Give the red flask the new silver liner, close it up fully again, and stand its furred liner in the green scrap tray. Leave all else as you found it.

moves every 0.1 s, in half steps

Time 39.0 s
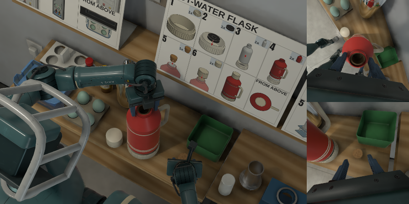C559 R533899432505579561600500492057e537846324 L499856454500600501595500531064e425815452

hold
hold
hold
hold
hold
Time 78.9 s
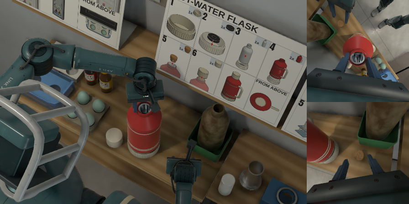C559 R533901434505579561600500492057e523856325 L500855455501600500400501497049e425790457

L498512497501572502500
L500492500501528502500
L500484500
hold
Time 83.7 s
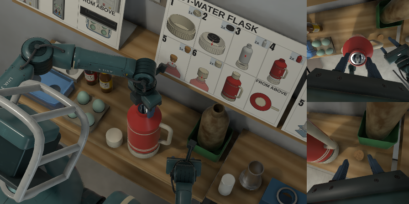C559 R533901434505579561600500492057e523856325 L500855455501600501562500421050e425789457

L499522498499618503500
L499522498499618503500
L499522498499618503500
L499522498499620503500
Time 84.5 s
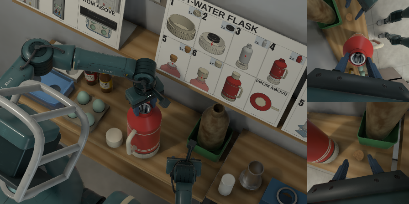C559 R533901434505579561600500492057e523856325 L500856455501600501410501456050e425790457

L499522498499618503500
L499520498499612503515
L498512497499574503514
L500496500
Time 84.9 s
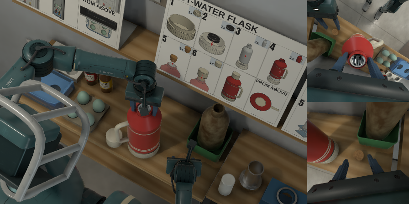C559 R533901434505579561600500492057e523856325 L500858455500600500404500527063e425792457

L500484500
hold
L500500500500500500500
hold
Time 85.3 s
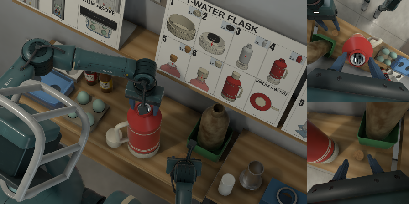C559 R533901434505579561600500492057e523856325 L499856455500600500404500528064e425791457

L500500500
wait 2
L500500500500454500500
L500500500500408500500e506492498
L500500500500384500500
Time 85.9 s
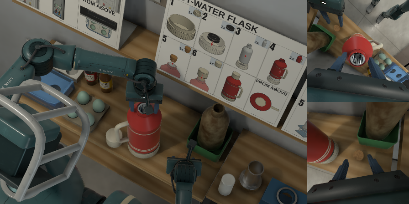C559 R533901434505579561600500492057e523856325 L499856455500600500400500497064e425790457

L500500500502384499500
L500500500502384499500
L500500500502384499500
L500500500501384497500
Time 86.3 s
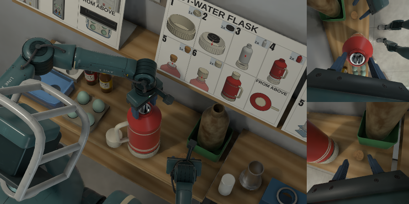C559 R533901434505579561600500492057e523856325 L499856455500600501428500431064e425789457

L500500500501384497500
L501500502500382500500
L500500500500384500500
L500500500500382500500
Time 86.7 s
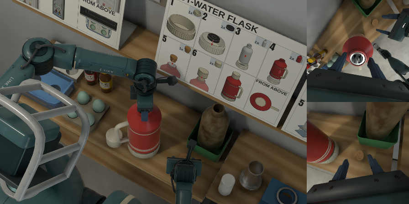C559 R533901434505579561600500492057e523856325 L500856455500600500502500400064e426789457

L500500500502382499500
L500500500502382499500e501492502
L500502500502384499500
L500502500499384498500
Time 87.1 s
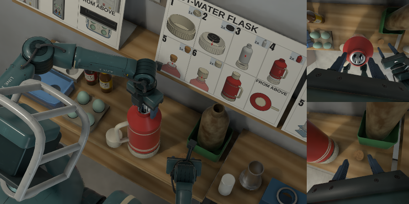C559 R533901434505579561600500492057e523856325 L499856455500600501582500443064e426788457

L500500500499382498500
L500500500500384500500
L500500500502390499500
L500500500502430499500
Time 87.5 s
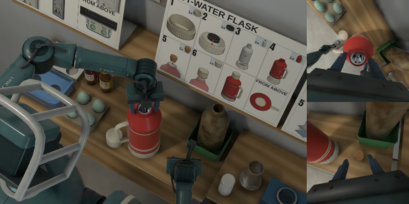C559 R533901434505579561600500492057e523856325 L500856454500600500598500522064e426788457

L498500501500472500500
L500500500
L500500500500500500474
hold
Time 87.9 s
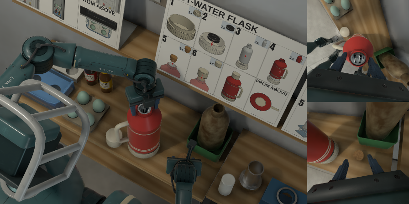C559 R533901434505579561600500492057e523856325 L500856455500600500594500534061e426787457

L500500500
hold
hold
hold
L500502500
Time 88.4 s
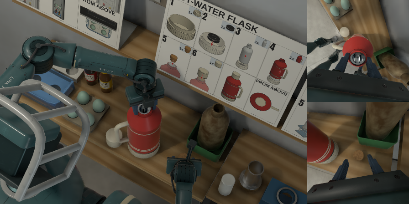C559 R533901434505579561600500492057e523856325 L500856455500600501594499533050e426787457

L500510500
L500518500500508500500
L499520498500546500500
L497520499498590501500
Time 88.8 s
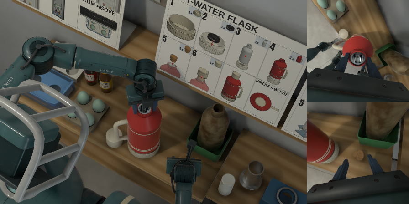C559 R533901434505579561600500492057e523856325 L500856455500600501599499513050e426788456

L498520501498614501500
L497520499499618503500
L499520498499618503500
L497520499499618503500
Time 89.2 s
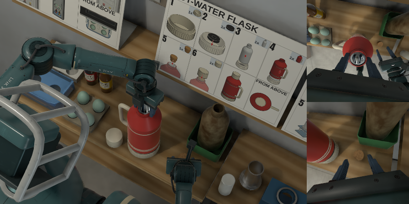C559 R533901434505579561600500492057e523856325 L500856455501600501576500436050e425789457

L497520499499618503500
L499520498499618503500
L499520498501618504500
L499520498501618504500
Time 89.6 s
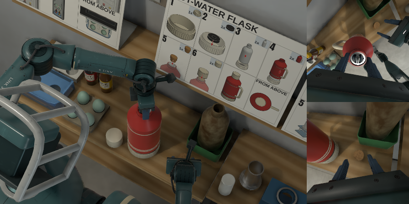C559 R533901434505579561600500492057e523856325 L500856455501600500514500401050e425789457

L499520498499620503500
L499520498499618503500
L499520498501618502500
L499520498501620502500
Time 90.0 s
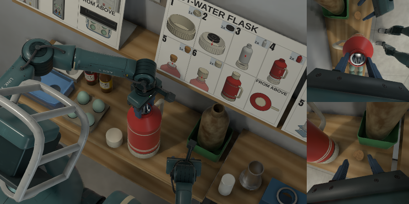C559 R533901434505579561600500492057e523856325 L500856455501600500428501431050e425790457

L499520498499620503500
L499520498499618503500
L499520498499620503500
L499520498499618503500
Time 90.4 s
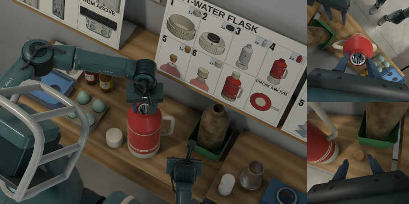C559 R533901434505579561600500492057e523856325 L500856455501600501400501508050e425791457

L499520498499618503500
L496520498499610503515
L496512498499572503514
L500494500
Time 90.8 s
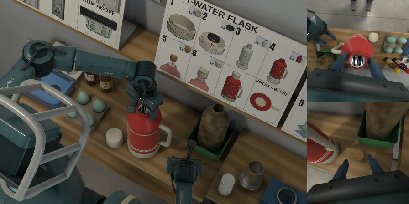C559 R533901434505579561600500492057e523856325 L499858455500600500424500565064e425792457

hold
L500492500
hold
hold
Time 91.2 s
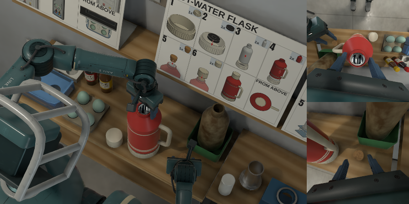C559 R533901434505579561600500492057e523856325 L499857455500600500424500565064e425791457

hold
hold
L500500500500456500500
L500500500500412500500e500492500
L502500499502390499500
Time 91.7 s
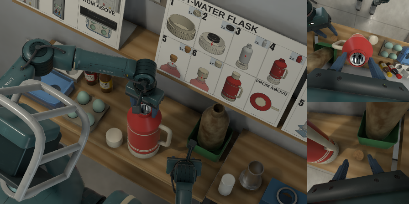C559 R533901434505579561600500492057e523856325 L499857455500600500408500539064e425790457

L502500499502386499500
L500500500500388500500
L498502501500388500500
L500502500502388499500
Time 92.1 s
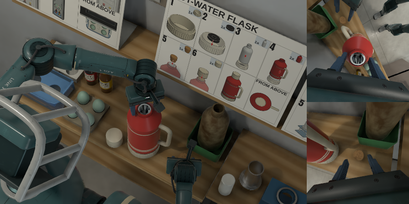C559 R533901434505579561600500492057e523857325 L499857455500600500408500461064e426790457

L500500500502388499500
L500500500501388497500
L500500500499386498500
L500500500500388500500
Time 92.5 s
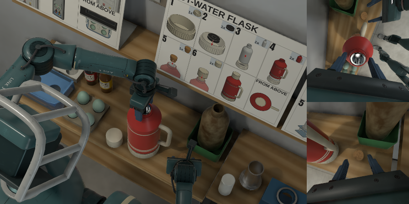C559 R533901434505579561600500492057e523857325 L499857455500600500465500406064e425789457

L500500500500388500500
L500500500502388499500
L500500500502386499500
L500500500502386499500e502490499
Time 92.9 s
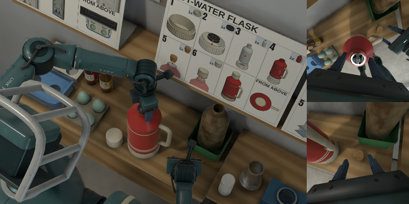C559 R533901434505579561600500492057e523857325 L499857455500600501544500410064e426789457

L500500500502388499500
L500500500502388499500
R501504502500500500495 L500502500499388498500
R503520515 L500500500499388498500
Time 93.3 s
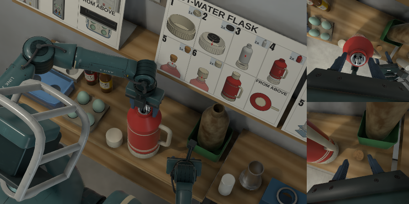C559 R533901434505579561600500492054e523856326 L500857454500600501595500469064e426787457

R506538527 L500500500500386500500
R505544533 L500500500502388499500
R504538527 L500500500502394499500
R501520516 L500498500500432500500
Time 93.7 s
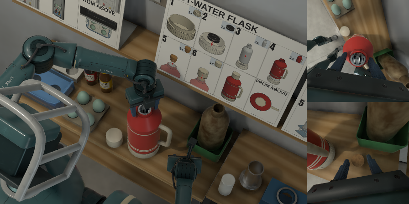C559 R534909440505579561600500492052e521857332 L500857455500600501589499546064e426787457

L500500500
L500500500500496500500
R501502497500500500473 L500500500500500500474
hold
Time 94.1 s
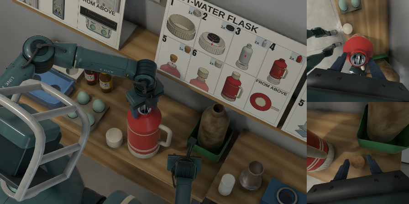C559 R534910441505579561600500492051e521857333 L500857455500600500583500556061e426787456

L500500500
hold
hold
hold
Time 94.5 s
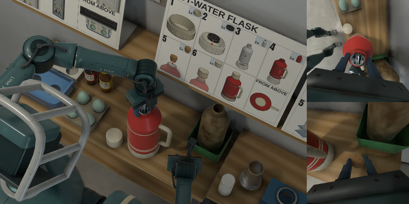C559 R534910440505579561600500492036e521857333 L500856455500600500583500556050e426787456

R500496500 L500504500
R500478500 L500520500
R499456498 L500534500500508500500
R497430495500498500500 L497538499500548500500
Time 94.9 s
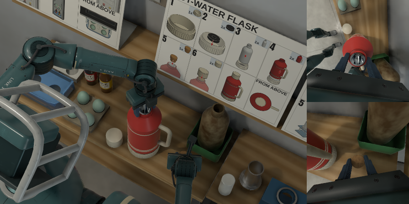C559 R533904440505579561600500492036e522857332 L500857455500600501586499552051e427787456

R493416493498496501500 L497538499498590501500
R493408490498496501500 L497536499498612501500
R490404490498496501500 L497534499498616501500
R490402490500496500500 L497534499499618503500
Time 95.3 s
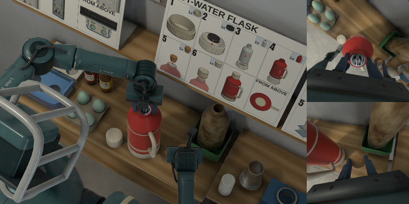C559 R531884437503579561600500495036e527854330 L500857455501600501597499477050e426788456

R490402490500496500500 L497534499499620503500
R492406488499494503500 L497534499499618503500
R493410490 L497532499498620504500
R495430493498496501500 L497532499498618504500
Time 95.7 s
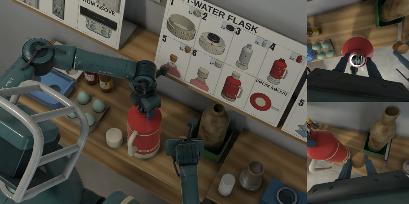C559 R530867434501579561600500498036e533850330 L500858455501600501556500417050e426789457

R495450496 L497532499498618504500
R498474501 L497532499499618503500
L497532499499618503500
L497532499501616504500
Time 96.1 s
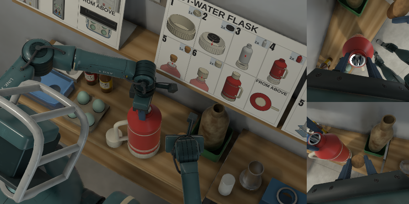C559 R529860433500579561600500499036e535848332 L500858455502600500467501406050e425790457

L497532499501618504500
L497532499499620503500
L497532499499618503500
R501502502 L499532498499618503500
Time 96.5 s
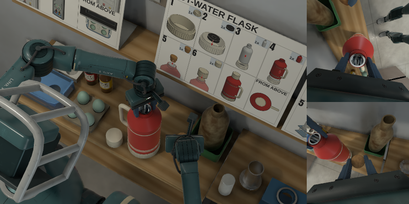C559 R529860433500579561600500499036e535848332 L500858455501600501408502461050e425791457

L499532498499620503500
L497532499499620503500
L497532499499622503500
L496532498501622504500
